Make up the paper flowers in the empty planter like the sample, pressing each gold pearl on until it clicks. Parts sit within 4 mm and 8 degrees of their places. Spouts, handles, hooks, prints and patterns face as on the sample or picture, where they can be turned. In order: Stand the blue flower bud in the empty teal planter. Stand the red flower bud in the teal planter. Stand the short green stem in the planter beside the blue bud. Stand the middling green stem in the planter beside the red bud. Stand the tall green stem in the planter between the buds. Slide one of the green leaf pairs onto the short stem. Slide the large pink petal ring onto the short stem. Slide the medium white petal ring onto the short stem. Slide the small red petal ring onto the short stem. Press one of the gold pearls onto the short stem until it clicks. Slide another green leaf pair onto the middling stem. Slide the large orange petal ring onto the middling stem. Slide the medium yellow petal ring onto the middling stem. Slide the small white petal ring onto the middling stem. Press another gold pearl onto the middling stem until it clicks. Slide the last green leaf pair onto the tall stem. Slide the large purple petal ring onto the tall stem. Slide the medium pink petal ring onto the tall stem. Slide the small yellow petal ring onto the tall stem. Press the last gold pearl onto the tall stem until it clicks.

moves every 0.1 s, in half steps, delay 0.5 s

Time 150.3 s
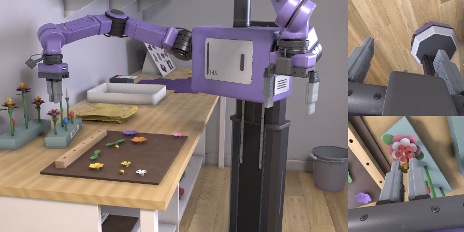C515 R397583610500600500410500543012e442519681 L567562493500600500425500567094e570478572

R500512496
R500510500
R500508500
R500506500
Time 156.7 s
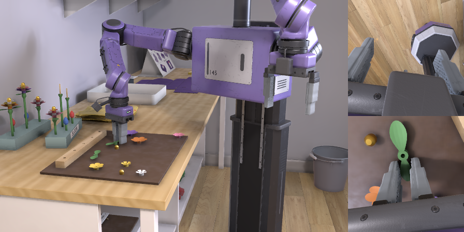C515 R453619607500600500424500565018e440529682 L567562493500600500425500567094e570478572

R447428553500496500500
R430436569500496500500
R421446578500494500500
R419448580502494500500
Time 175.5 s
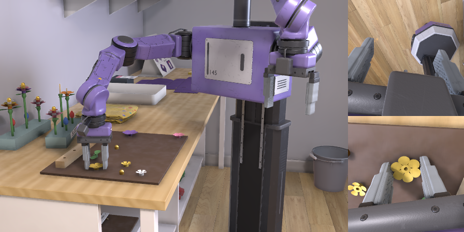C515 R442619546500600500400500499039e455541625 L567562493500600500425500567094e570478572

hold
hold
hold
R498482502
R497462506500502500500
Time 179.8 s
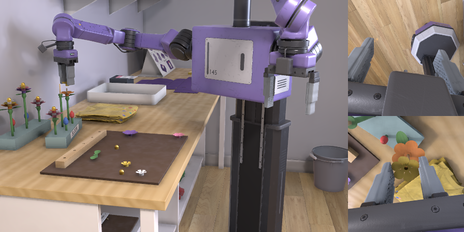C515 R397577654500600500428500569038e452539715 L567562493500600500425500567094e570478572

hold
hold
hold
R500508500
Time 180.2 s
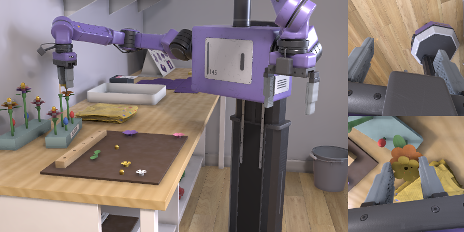C515 R396579655500600500428500570038e452539715 L567562493500600500425500567094e570478572

R500518500
R500524500
R500520500
R500512500
R500506500500500500509
hold
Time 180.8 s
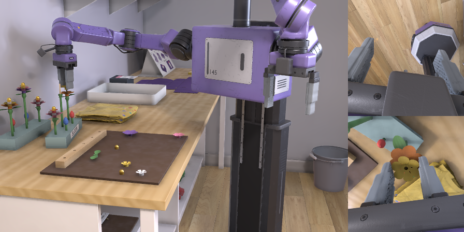C515 R396580655500600500428500570038e452539715 L567562493500600500425500567094e570478572

hold
hold
hold
hold
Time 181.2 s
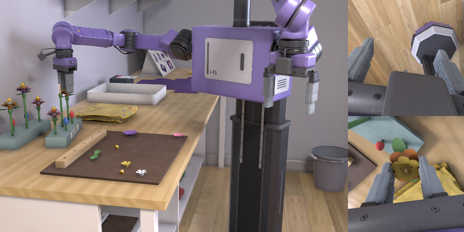C515 R396584655500600500428500570038e452540716 L567562493500600500425500567094e570478572

R502498500
hold
hold
R500500500
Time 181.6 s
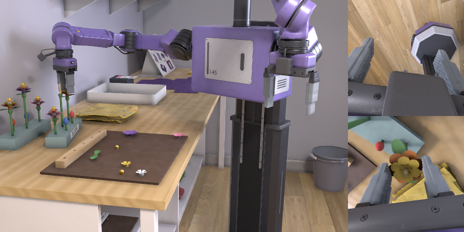C515 R396584655500600500428500570047e452540716 L567562493500600500425500567094e570478572

R500490500
R500472500
R505454491
R516444476500498500500
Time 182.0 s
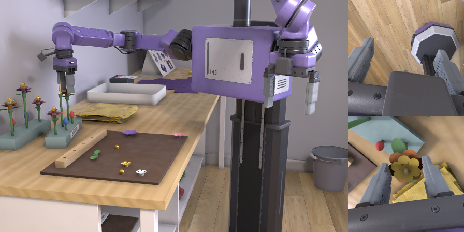C515 R396584655500600500428500570047e452540716 L567562493500600500425500567094e570478572

R534456453500494500500
R553482426500492500500
R565508407500490500500
R570526399500490500500
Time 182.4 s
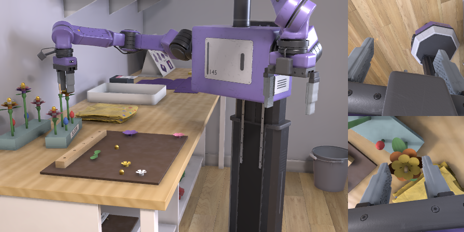C515 R396582655500600500428500570047e452540716 L567562493500600500425500567094e570478572

R572532394500490500494
R574536394500490500500
R574538394498490500500
R574538396498490498500e477474434
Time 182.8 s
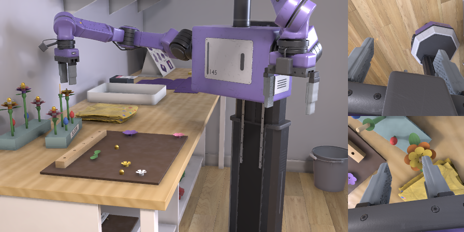C515 R401575647500600500427500568047e451535713 L567562493500600500425500567094e570478572

R574538396498490498500e476482424
R572538396498490498500
R572538394498490500500
R572538394498490500500
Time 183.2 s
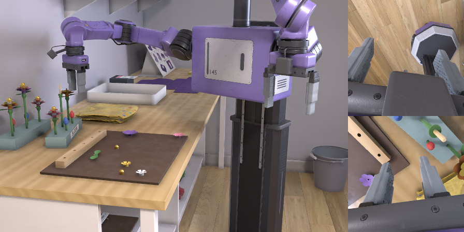C515 R415580627499600501422499563041e446527702 L567562493500600500425500567094e570478572

R574536394498490500500
R574536394498490498500
R574536394498490498500
R572538394498490500500
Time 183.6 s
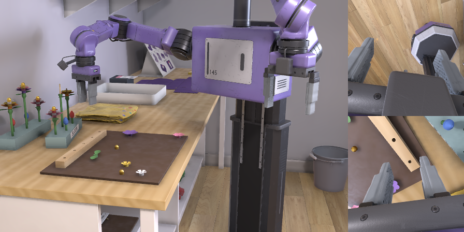C515 R426586611500600501419499558041e443524692 L567562493500600500425500567094e570478572

R572538394498490500500
R572538394498490500500
R572538394498490500500
R572538394498490500500
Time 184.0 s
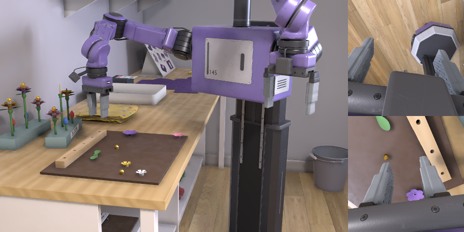C515 R439593592500600501415499553041e441522674 L567562493500600500425500567094e570478572

R572538394498490500500
R572538396498490498500
R572536396498490498500
R570536399496490500500
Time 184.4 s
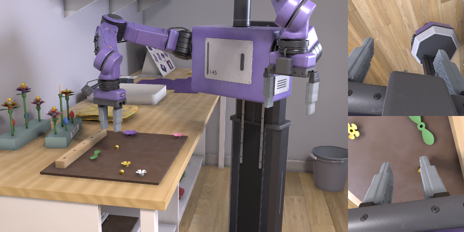C515 R451599573500600501412499548041e443523653 L567562493500600500425500567094e570478572

R561532410496492500500
R547524429498494500500
R530514455498496500500
R514506479
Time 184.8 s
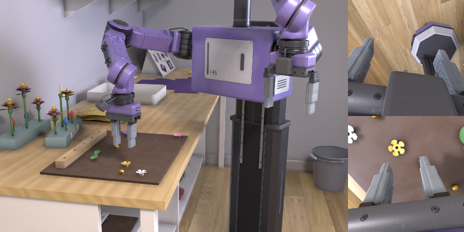C515 R464606555500600501409499542041e451528634 L567562493500600500425500567094e570478572

hold
R500500498
hold
hold
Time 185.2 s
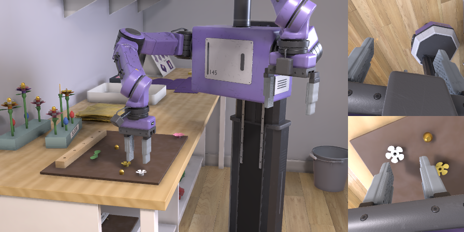C515 R475612538500600501407500538041e463535618 L567562493500600500425500567094e570478572

R500516498
R498530498
R498538498
R500530498
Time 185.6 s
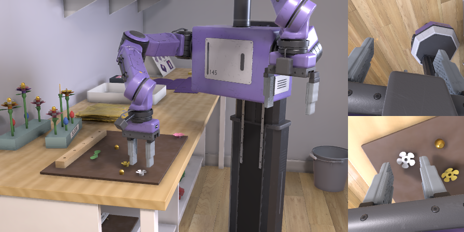C515 R477613536500600500407500537041e466536616 L567562493500600500425500567094e570478572

R500520500
hold
hold
hold
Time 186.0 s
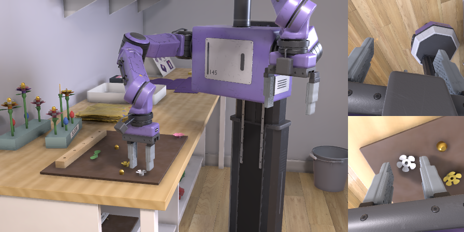C515 R477616535500600500407500537041e466538615 L567562493500600500425500567094e570478572

R500500500500500500485
hold
hold
hold
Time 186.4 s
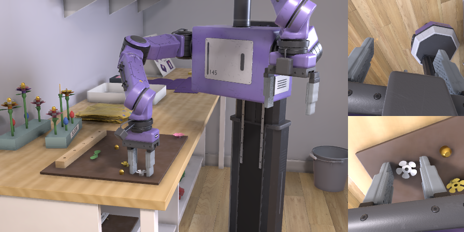C515 R477619535500600500407500537041e467540615 L567562493500600500425500567094e570478572

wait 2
R500482500
R496462504
R484442522500498500500
R470436545
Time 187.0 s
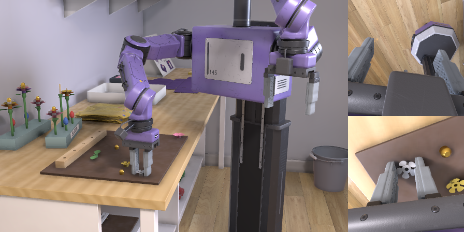C515 R477619535500600500407500537028e467540615 L567562493500600500425500567094e570478572

R453442573500498500500
R441454592500498500500
R432464603
R430468605502496500500
R432468605
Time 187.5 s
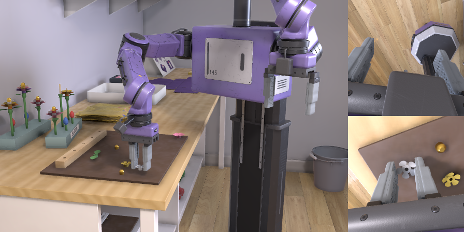C515 R476614536500600500407500536028e465537616 L567562493500600500425500567094e570478572

R432468607502496500500
R432468607
R430468607502496500500
R430468607
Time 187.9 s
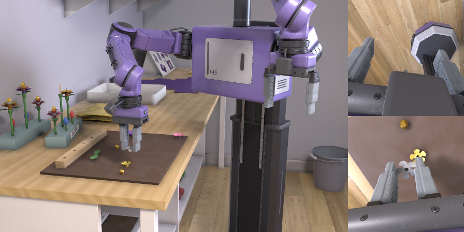C515 R467605551499600499406500535028e453528631 L567562493500600500425500567094e570478572

R430468605
R432468605502498500500
R432468605502496500500
R432468607
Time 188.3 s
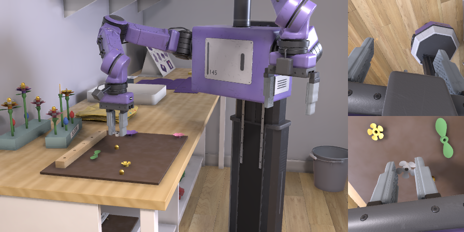C515 R455599569499600499406500533028e444523650 L567562493500600500425500567094e570478572

R430468607502496500500
R430468607
R430468605502496500500
R432468605
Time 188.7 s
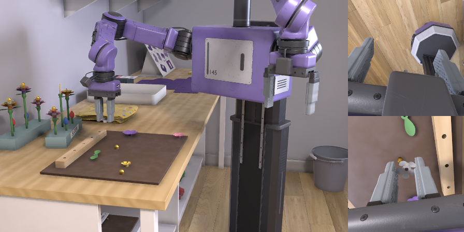C515 R442593588499600499405500532028e441521670 L567562493500600500425500567094e570478572

R432468605502496500500
R430468605
R430468605502498500500
R430468607502498500500
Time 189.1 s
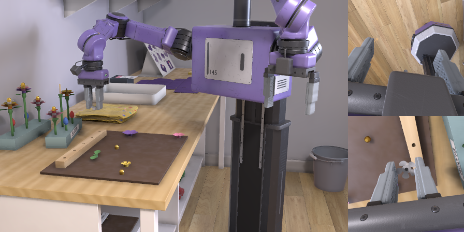C515 R430587607500600499404500529028e442522690 L567562493500600500425500567094e570478572

R430470607502496500500
R432476605
R435482599
R448490581502498500500
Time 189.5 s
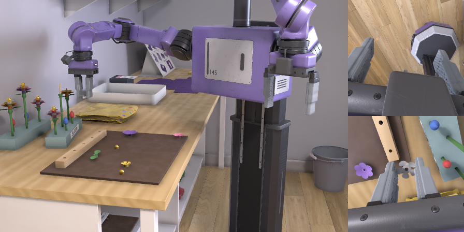C515 R417581628500600499404500527028e448530708 L567562493500600500425500567094e570478572

R460496560
R477500534
hold
hold
